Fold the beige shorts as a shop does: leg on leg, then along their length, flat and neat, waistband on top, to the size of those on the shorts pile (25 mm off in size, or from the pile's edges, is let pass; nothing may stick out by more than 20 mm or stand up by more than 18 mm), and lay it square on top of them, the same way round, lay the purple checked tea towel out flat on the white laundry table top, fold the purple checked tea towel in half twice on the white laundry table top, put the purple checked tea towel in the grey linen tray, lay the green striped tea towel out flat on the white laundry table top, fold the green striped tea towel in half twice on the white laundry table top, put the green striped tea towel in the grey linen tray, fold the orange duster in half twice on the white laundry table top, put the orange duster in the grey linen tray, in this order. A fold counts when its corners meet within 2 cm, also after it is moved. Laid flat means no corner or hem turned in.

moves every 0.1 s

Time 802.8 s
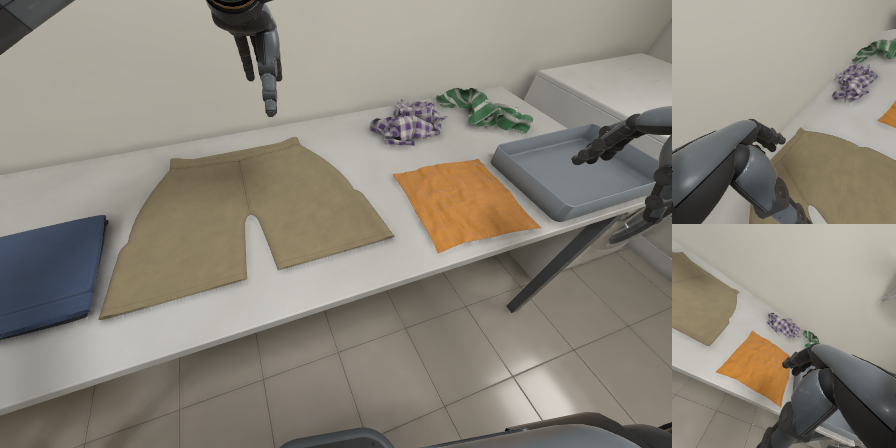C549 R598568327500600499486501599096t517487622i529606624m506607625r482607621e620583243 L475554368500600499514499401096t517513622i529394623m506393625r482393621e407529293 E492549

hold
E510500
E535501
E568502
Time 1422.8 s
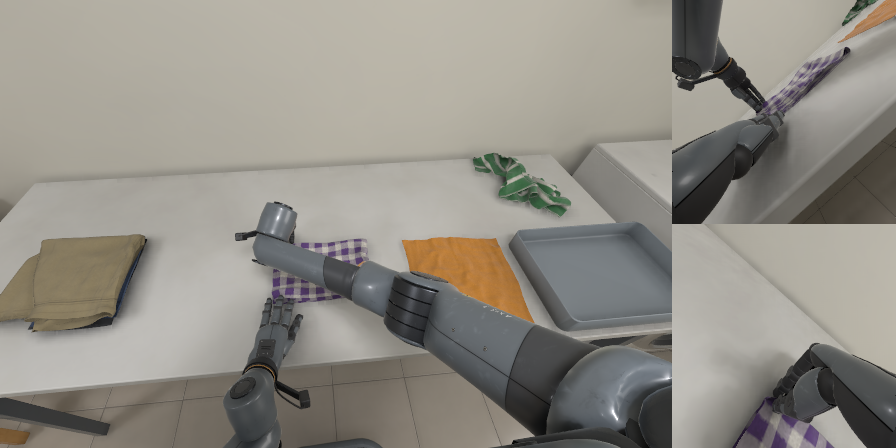C549 R461667379501600497485503599000t516537625i524552625m506551626r487548621e530598297 L469681314500596527499527404028t558397574i533357596m506347601r478355597e421618205 E493549

R502501504t503525490i499484493e503496506
R502501505t503520493i499489496m500495497r500502500e500496503
R500500504t502511497i500496498m500499498r500504500
R499500503t501499499i501508501m500508500r499510500
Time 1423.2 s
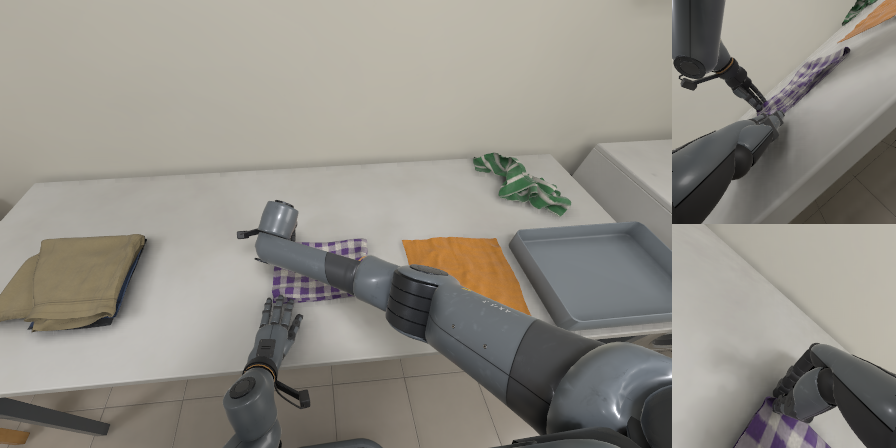C549 R461667381501600497485503599000t516537625i524551625m506551626r487548621e530596299 L469680314500596527499527404028t558397574i533357596m506347601r478355597e421618205 E493549

R499500502t501504499i500503500m500502499r500504500
R500500502t501499499i501505498m500507499r499508500 Lm500506505
R500500502t500501499i500504499m500500499r500501500
R500500502t500495500i501508500m500505500r499506500e502496504
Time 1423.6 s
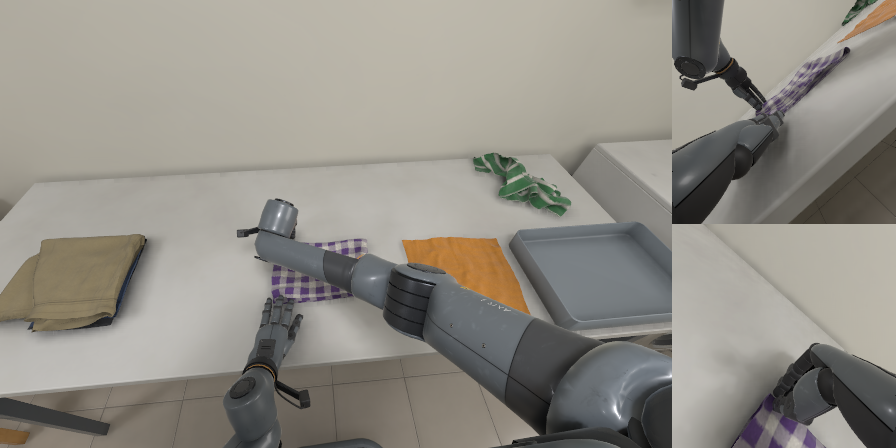C549 R461667382501600497485503599000t517537624i524552625m506557624r487556621e530596299 L469680314500596527499527404028t558397574i533357596m506347601r478355597e421618205 E493549

R500500503t500499500i500505501m500501500r500501500e502494504 Lm500505506
R500498504t500493500i501508500m500506500r499506500
R500497504500500501500t500498500i500502500m500502500r500502500
R500496503t500493500i501507500m500507500r499507500
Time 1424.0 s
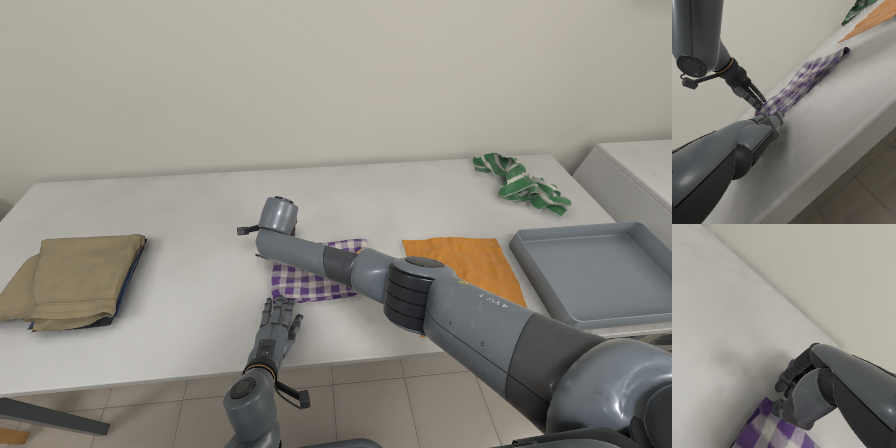C549 R461666383501600497485503599010t517534624i525560625m506560624r486561621e530594301 L469680314500596527499527404028t558397574i533357596m506347601r478355597e421618205 E493549

R501494503t500498500i500502500m500502500r500502500
R502491502t500493500i501507500m500507500r499507500
R503488501t500498500i500501500m500501500r500501500
R504487500t500494500i501506500m500505500r500505500
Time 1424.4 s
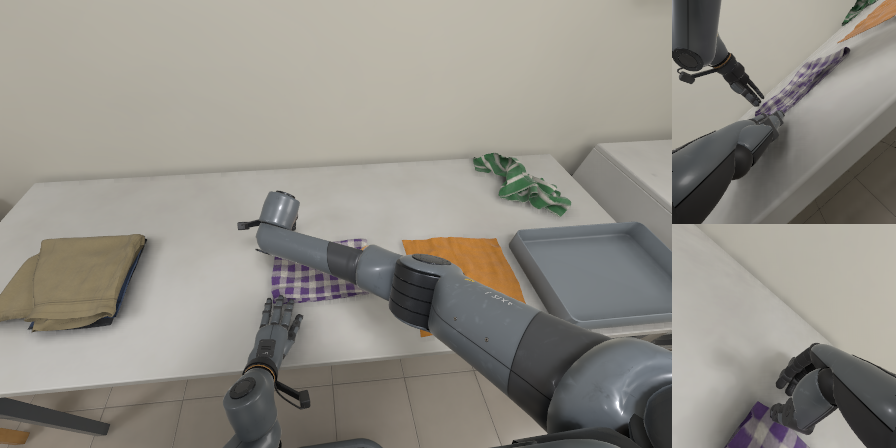C549 R462663384500600497485503599021t517528624i525566625m506566624r486566621e532594302 L469680314500596527499527404028t558397574i533357596m506347601r478355597e421618205 E493549

R504487500t500498500i500501500m500501500r500501500
R503489501t500496500i500504500m500504500r500504500 Lm500505506
R502492501
R500496500
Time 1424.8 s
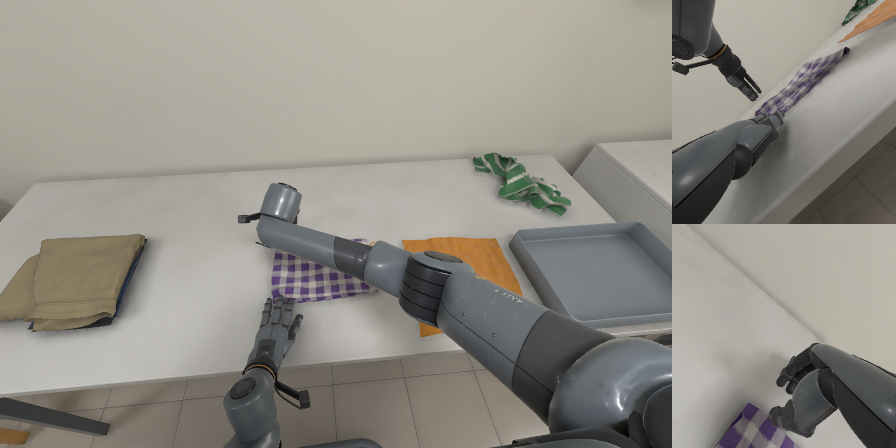C549 R463657384500600497485503599029t516524624i526570625m506570624r485570621e536594303 L469680314500596527499527404028t558397574i533357596m506347602r478355597e421618205 E493549

R500499500
hold
Lm500505505
R501500500t500499500m500501500
R507497500 L500502500
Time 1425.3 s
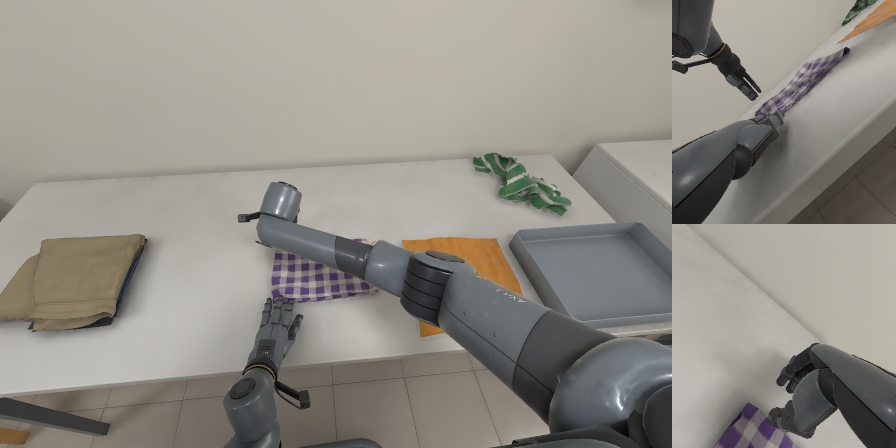C549 R464656384500600497485503599031t516523624i526570625m506571625r485571621e536594303 L469680314500596527499527404028t558397574i533357596m506347602r478355597e421618205 E493549

R515494500500499500500t500498500i500501500m500501500r500501500 L500501500
R524491501m500501500 L500499500
R530490500499499499500i500502500m500501500r500502500 L500497500
R532490500m500501500e533502501 L500494500
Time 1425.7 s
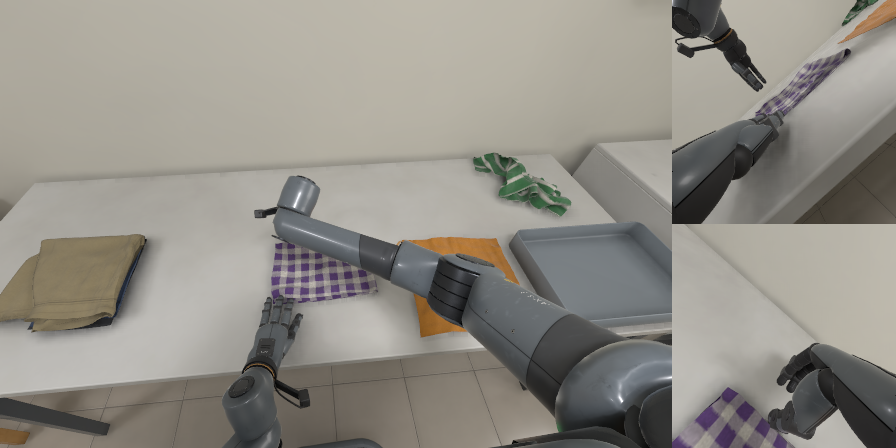C549 R475652384501600497484504599034t516522624i526572625m506572625r485572621e547596303 L469679314500596527499527404027t558397574i533357596m506350604r478355597e421617205 E493549

R533492499t500498500i500502500m500502500r500502500e533502500 L500492499m500502503
R533495499499499500500m500501500 L500490500m500500501
R534498499m500501500 L499488501498500500500m500497497
R534500499 L497485503496499500500m500497496
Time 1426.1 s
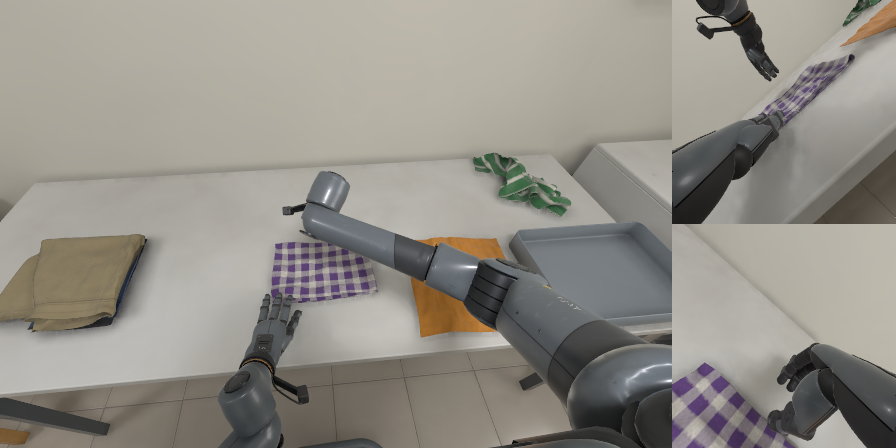C549 R488651383501600496483504598037t516520624i526573625m506573625r485574621e561598302 L469675314500597525499525403027t558397574i533357596m506350605r478355597e419617205 E493549

R533501499m500501500 L494484504495499500500m500500499
R533502498500499500500 L491481506495500500500m500501500e486498511
R533502498 L489479507495500500500m500496495e484497513
R530504498 L489478507495500500500
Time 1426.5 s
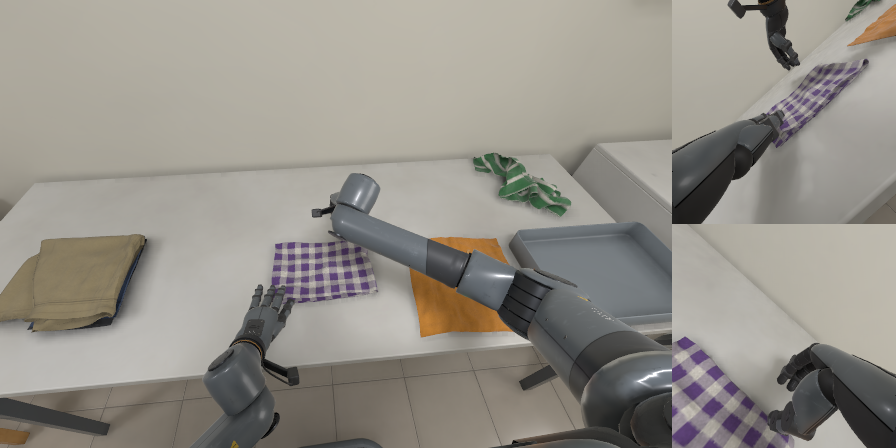C549 R503651382501600496482504598037t516520624i526573625m506574625r485574621e574599298 L465667316500598518500518402025t558397574i533357596m506353608r478355597e414616209 E493549

R526504498i500501500r500501500 L489480506496500500500
R520504499 L491484505497500500500
R514503499 L494489504m500501500
R507502499500499499500 L497495502499500500500
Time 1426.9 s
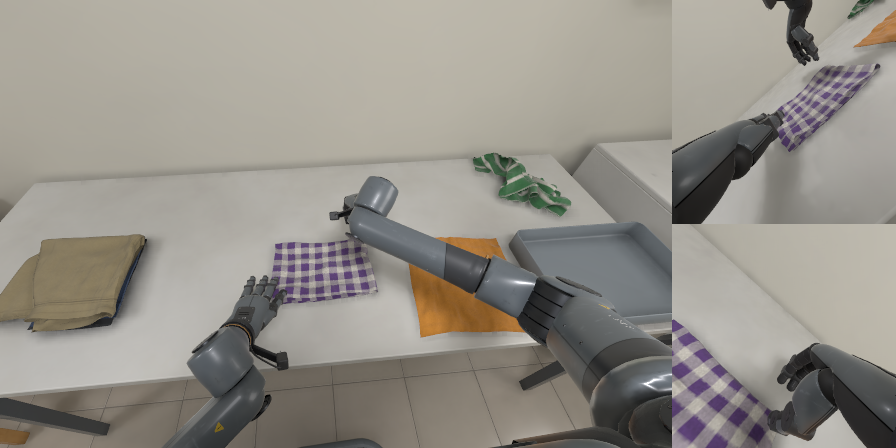C549 R512653382501600496482504598038t516520624i526574625m506574625r485574621e580599295 L461660318500599513500513401026t558397574i533357596m506352607r478355597e410615212 E493549

L499498501
R500500500 Lm500495493
hold
Lr500499498
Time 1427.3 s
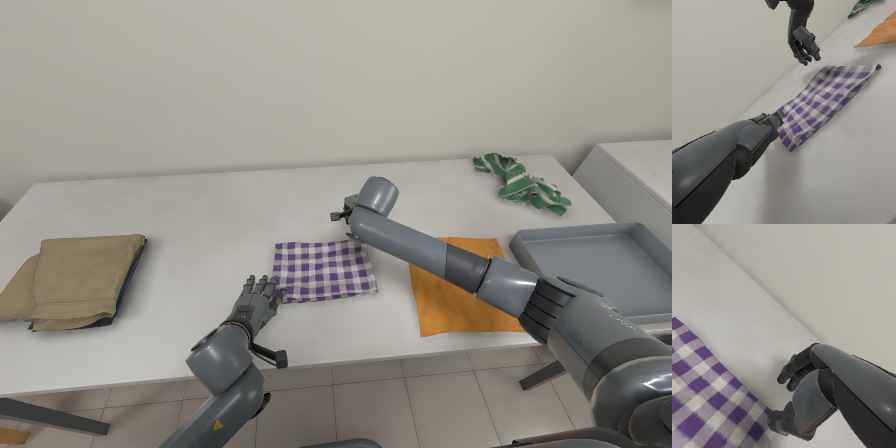C549 R512653382501600496481504598038t516520624i526574625m506574625r485575621e580599295 L461660318501599513499513401026t558397574i533357596m506351606r478355597e410615213 E493549

Lt511508504i499504506m500497496
Lt523533520i498512513m500508506r500504504
Lt515563538i497528523m500522514r502517515
Lt481586546i496530521m500536516r503525520
